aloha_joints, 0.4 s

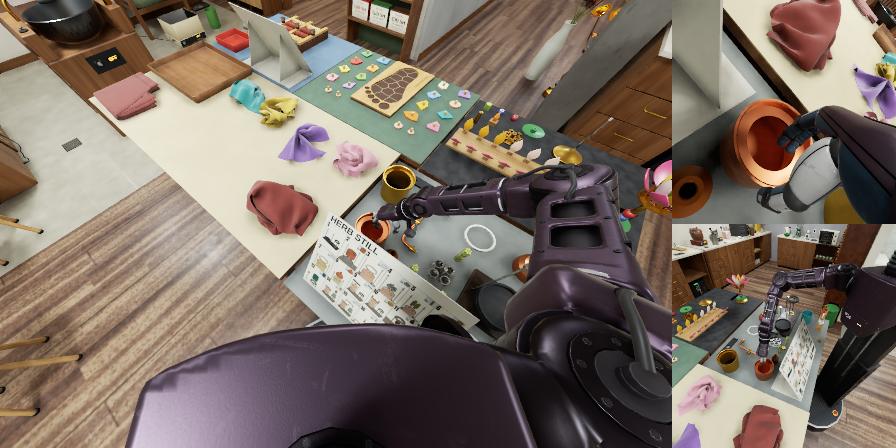R joints 72 47 -124 87 84 -17 -13, 445 -197 114, -10 -14 -98, 56 81 -17, 47, tips 13 10 104, 20 69 105, 5 69 105, -8 34 56, -18 33 51. Torso joints 834. Base. Camera 116 -7 777, 47 -3 -88, -7 -100 0
[1.259, 0.820, -2.156, 1.515, 1.461, -0.296, -0.220, 0.58, 0.013, 0.010, 0.104, 0.020, 0.069, 0.105, 0.005, 0.069, 0.105, -0.008, 0.034, 0.056, -0.018, 0.033, 0.051, 0.834, 0.000, 0.000, 0.000]

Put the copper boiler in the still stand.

[1.199, 0.828, -2.090, 1.476, 1.621, -0.328, -0.492, 0.58, 0.013, 0.010, 0.104, 0.020, 0.069, 0.105, 0.005, 0.069, 0.105, -0.008, 0.034, 0.056, -0.018, 0.034, 0.050, 0.834, 0.000, 0.000, 0.000]
